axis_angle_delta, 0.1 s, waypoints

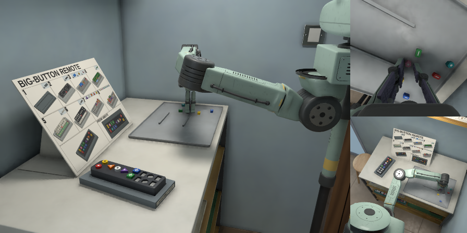R 659 -331 29, -1 0 -100, 40 -92 -1, 23. Camera 444 846 419, 22 -92 -34, -97 -23 0

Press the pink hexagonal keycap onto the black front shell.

position: 0.0 0.0 0.0; gripper: 0.8
